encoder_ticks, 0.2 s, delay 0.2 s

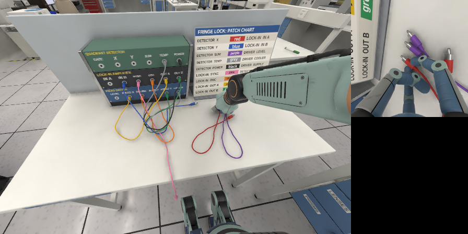R joints 7 -11 121 -9 25 -163, 472 -78 874, 51 -16 -85, -81 24 -53, 18, tips 0 28 102, 12 4 144, -10 3 144. Torso joints 36. Base. Head -9 49. Camera 96 198 1276, 65 -10 -75, -15 -99 0
2131,1921,3427,1946,2331,194,18,0,28,102,12,4,144,-10,3,144,36,0,0,2048,1950,2603

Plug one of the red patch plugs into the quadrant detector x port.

2131,1912,3413,1954,2354,186,4,0,28,102,0,4,139,4,4,138,36,0,0,2048,1948,2603
